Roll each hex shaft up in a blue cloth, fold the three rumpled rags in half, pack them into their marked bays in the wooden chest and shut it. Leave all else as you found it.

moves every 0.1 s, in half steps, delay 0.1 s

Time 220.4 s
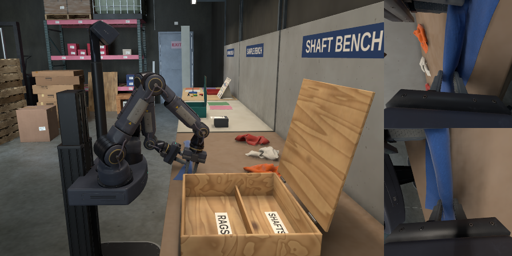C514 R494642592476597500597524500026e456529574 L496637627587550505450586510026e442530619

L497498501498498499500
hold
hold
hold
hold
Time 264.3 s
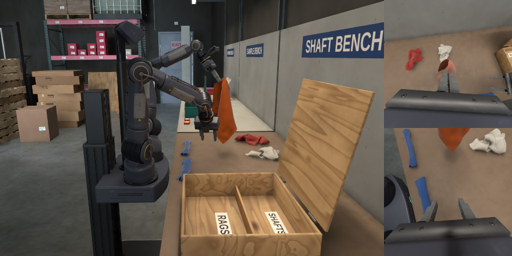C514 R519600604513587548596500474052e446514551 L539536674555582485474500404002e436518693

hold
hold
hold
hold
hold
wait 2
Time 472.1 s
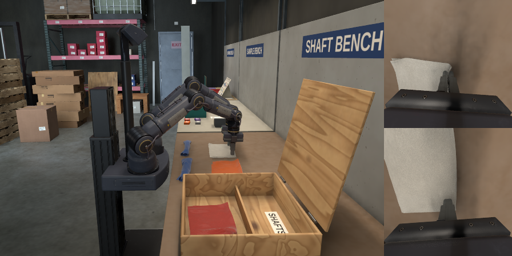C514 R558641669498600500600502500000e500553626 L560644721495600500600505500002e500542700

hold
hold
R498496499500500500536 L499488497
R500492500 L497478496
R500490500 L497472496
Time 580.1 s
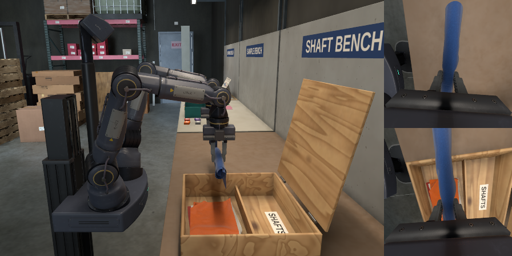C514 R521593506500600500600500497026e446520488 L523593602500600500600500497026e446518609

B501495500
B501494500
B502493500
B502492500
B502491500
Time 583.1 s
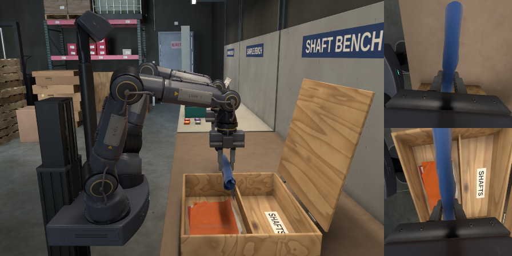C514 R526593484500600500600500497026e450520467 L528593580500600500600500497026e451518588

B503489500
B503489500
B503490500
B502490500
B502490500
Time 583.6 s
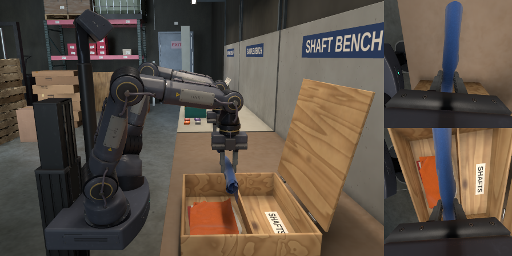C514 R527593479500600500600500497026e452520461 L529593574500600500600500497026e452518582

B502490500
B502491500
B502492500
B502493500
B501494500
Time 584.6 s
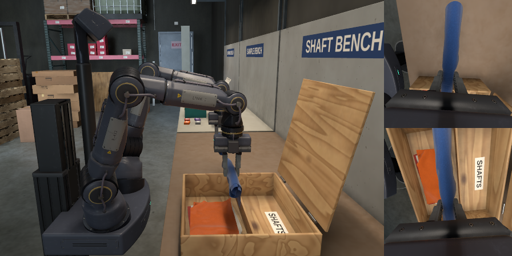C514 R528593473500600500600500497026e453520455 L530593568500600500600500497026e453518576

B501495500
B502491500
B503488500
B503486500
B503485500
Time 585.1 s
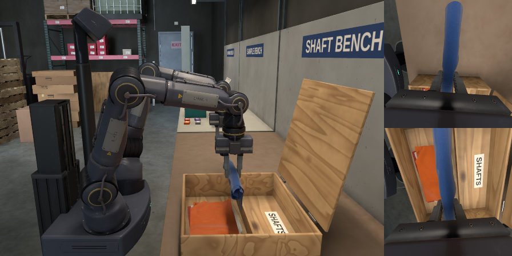C514 R529593468500600500600500497026e454520450 L531593563500600500600500497026e454518571

B504484500
B504485500
B503485500
B503487500
B503490500
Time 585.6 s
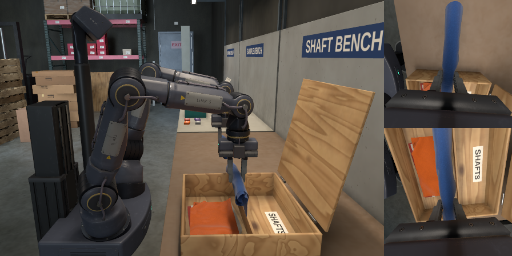C514 R531593460500600500600500497026e455520443 L533593555500600500600500497026e456518563

B502493500
B501496500
hold
hold
hold
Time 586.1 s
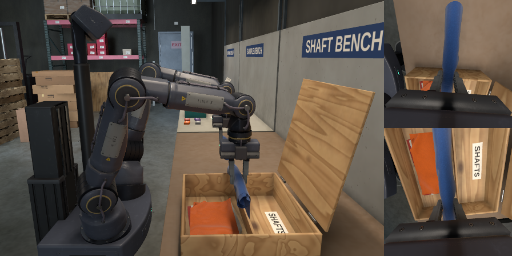C514 R531593458500600500600500497026e456520441 L533593554500600500600500497026e456518561

hold
hold
hold
hold
hold
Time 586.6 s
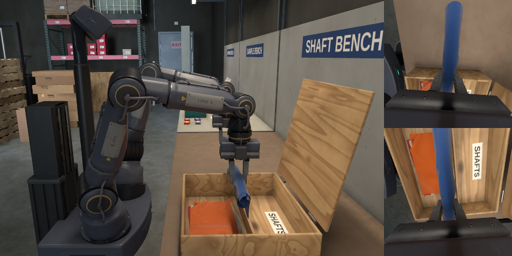C514 R531593458500600500600500497026e456520441 L533593554500600500600500497026e456518562

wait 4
R523502516501500498500
R546512533500498496500
R556520540500498496500
R551522537499498493500
R543524535
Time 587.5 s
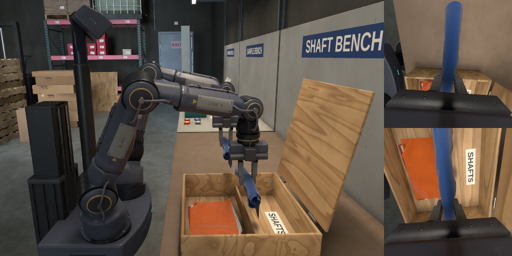C514 R542598465503600500600497498026e465524446 L533593554500600500600500497026e456518562

R538530535501500494500
R536538534502500492500
R530542533500498491500
R524546528499498493500
R520550526499498493500
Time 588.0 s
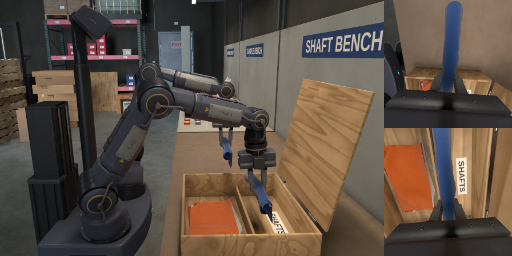C514 R551609474509600499600491499026e474528451 L533593554500600500600500497026e456518562

R516550517502498492500
R511546510502500492500
R506544505501500494500
R507544504501500494500
R506540501501500494500
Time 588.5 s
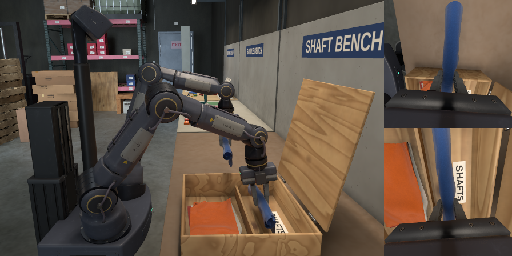C514 R555622477516599500599484500026e478531453 L533593554500600500600500497026e456518562

R507534499499500493500
R507526499499500493500
R509524500501500494500
R516518499501500494500
R522514500501500494500
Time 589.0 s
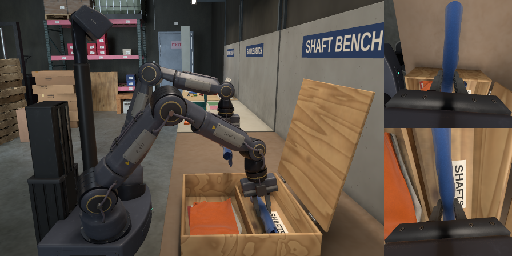C514 R558631477521598500598479500026e481534454 L533593554500600500600500497026e456518562

R525512499500500496500
R523512498500500496500
R521514499500500496500
R519514498500500496500
R517512497
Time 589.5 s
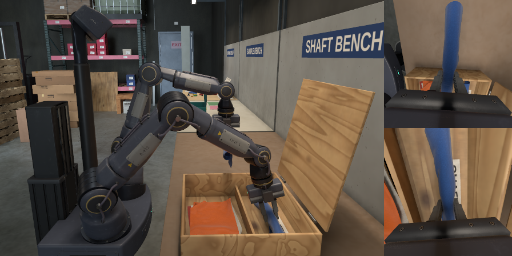C514 R564636476525597499597475500026e486538456 L533593554500600500600500497026e456518562

R516510499
R511510501501500498500
R511508501
R507506499
R507504499
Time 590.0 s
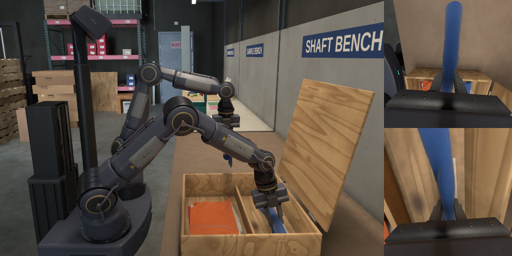C514 R568639476526597500597474500026e489541456 L533593554500600500600500497026e456518562

R503502499
hold
hold
R498500499498500499520
hold
hold
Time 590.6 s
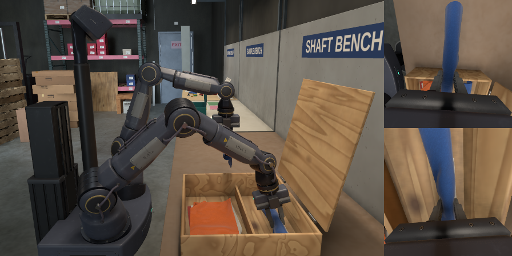C514 R569640476526597499597474500026e489542457 L533593554500600500600500497026e456518562

hold
hold
hold
hold
hold
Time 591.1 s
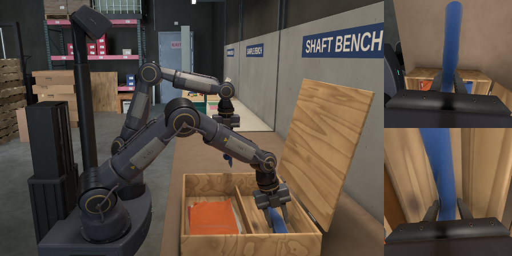C514 R570639476527596499596473500045e489542457 L533593554500600500600500497026e456518562

hold
hold
hold
hold
hold
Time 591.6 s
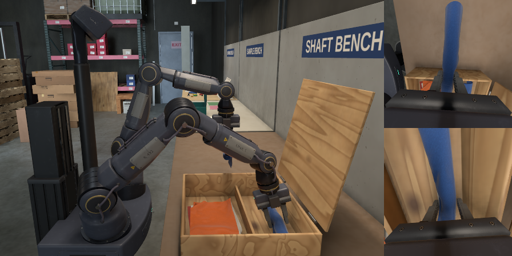C514 R570639476527596499596473500045e489542457 L533593554500600500600500497026e456518562

R491500500
R491496500
R491488500
R493480501
R491474500
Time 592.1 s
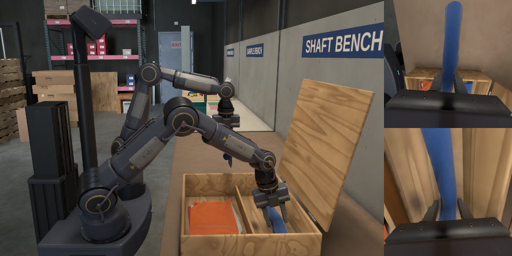C514 R568637476526596499596474500046e488541456 L533593554500600500600500497026e456518562

R491474500
R491468500
R491468500501500503500
R488462501
R487458498501500503500
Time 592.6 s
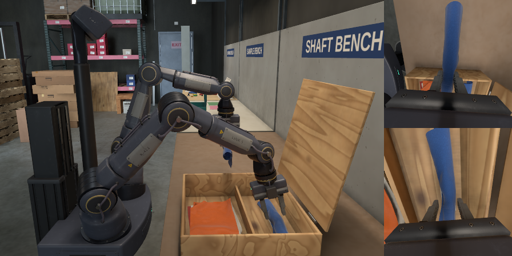C514 R566630476525597499597475500046e485537455 L533593554500600500600500497026e456518562

R484450501
R485448499499500502500
R484444501500500504500
R484444501
R488462501
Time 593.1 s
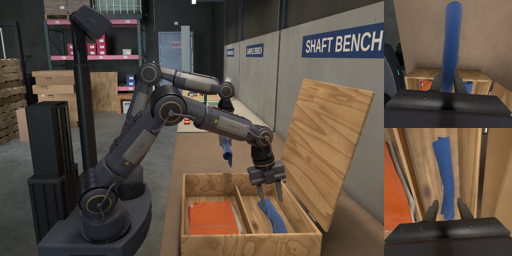C514 R563616477523597500597477500046e479532453 L533593554500600500600500497026e456518562

hold
R498498499
hold
hold
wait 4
R480472486500502504500 L500494496
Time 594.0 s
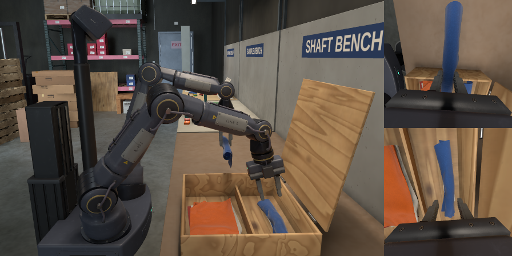C514 R562614477523597500597477500046e478531453 L533593554500600500600500497026e456518562

R463444472501504507500 L501496489
R452430462501506507500 L503496481
R450436461500504509500 L503496477
R449444458502504510500e460478482 L506496471
R449452458502504510500 L505496469
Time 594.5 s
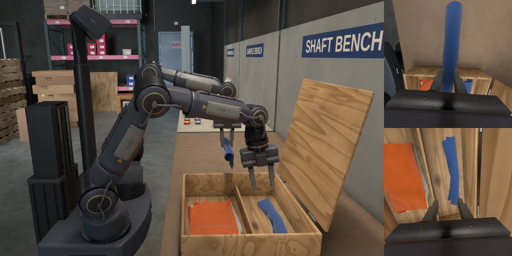C514 R551600468516599499599484496046e468525447 L535594549500600500600500497026e458518559

R446460457500504509500 L507496465
R447470455500504509500 L508496462
R446478452501504507500 L508496454
R443482448500504504500 L509498444500498500500
R441484445500504504500 L510498431
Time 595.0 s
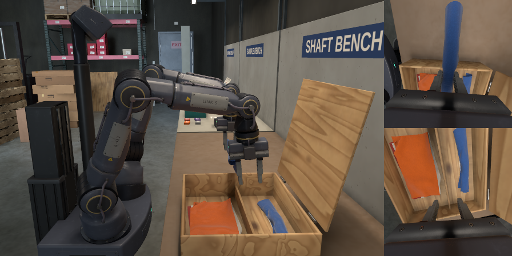C514 R538592456510600500599490492046e456521441 L537594538500600500600500497026e461520553

R440486442500504504500 L511498422
R438488441500504504500 L512498419
R437490443500504504500 L514498415
R439490444500504504500 L513500412
R439492444500504504500 L512500414500498500500
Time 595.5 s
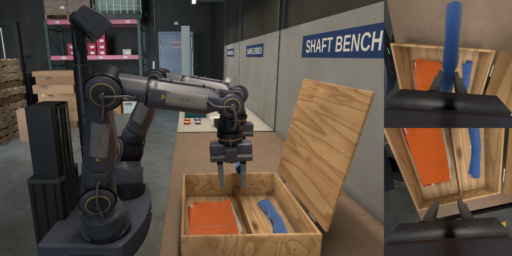C514 R522590440506600500599494489046e441518433 L541595516500600500600500498026e467525541

R439494448500504504500 L513502421
R439496453500504504500 L514504429
R438496455500504504500 L515510431
R435498456498504504500 L515518431
R437498456499504502500 L514530433
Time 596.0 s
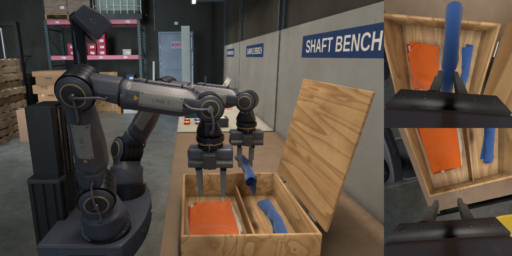C514 R506589427503600500599497485046e427518429 L545598497500600500600500499026e474533529

R438498459501504503500 L514538438
R442498464500504504500 L514542446
R447498471500504504500 L512546454
R461498480499504502500 L508546471498498499500
R472498488 L506544485
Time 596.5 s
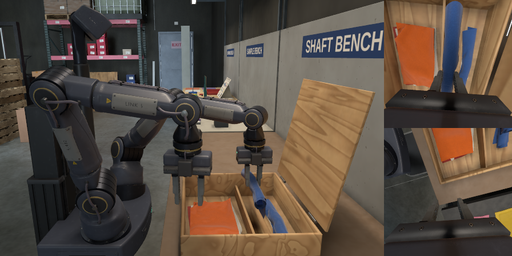C514 R493589418501600500598499482046e415519428 L549610483500600500600500499026e480543520

R480498492499502502500 L504546493
R485498494499502502500 L503548495
R488498496500502500500 L502548496
R490498497500502500500 L501544498
L500536500
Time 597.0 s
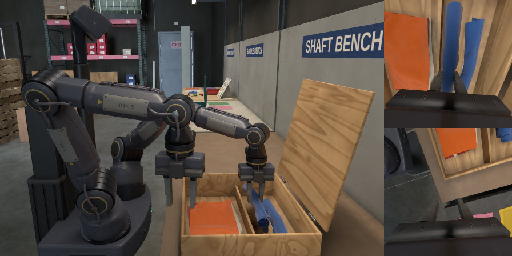C514 R490589416500600500598500480046e412520427 L550624481500600500600500500026e482547518

L501532503
L501526503
L501526503
L504522500
L508520502
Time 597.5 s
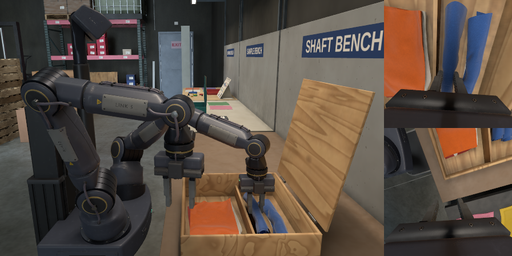C514 R489589416500600500598500480046e412520428 L551632481500600500600500500026e484550517

L508516502
L508516502
L509512500
L508512502
L505512503
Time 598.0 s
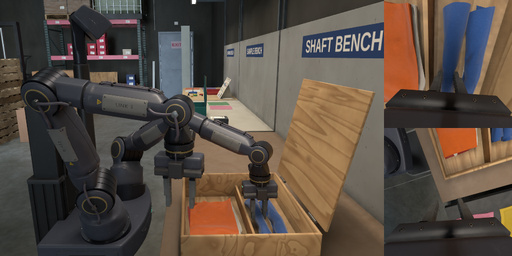C514 R489589416500600500598500480046e412520428 L554637481500600500600500500026e487555516

L505510503
L506508501
L504506500
hold
L499498502
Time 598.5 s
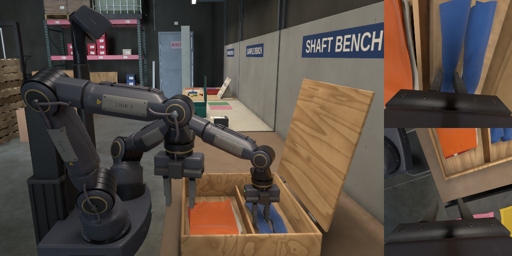C514 R489589416500600500598500480046e412520428 L555640481500600500600500500026e489557515

L499498502500500500500
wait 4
R498498504
hold
hold
hold
L499496502
hold
hold
hold
L497498501500500500517
hold
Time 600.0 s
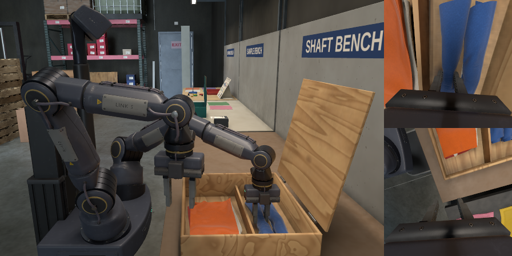C514 R489589416500600500598500480046e413520427 L555640481500600500600500500026e489558515

hold
hold
hold
hold
hold
